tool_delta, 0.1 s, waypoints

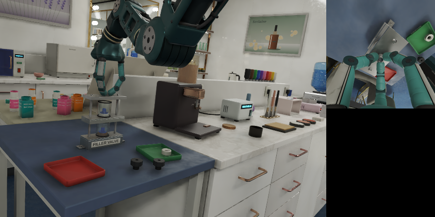R -165 106 795, 0 100 0, 76 0 -65, 10, tips 0 -14 152, 12 7 152, -11 6 152. Camera 1160, 2 18 98, 99 -11 0

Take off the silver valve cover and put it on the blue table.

R501500471501500500501t500523487i473484480m524485481
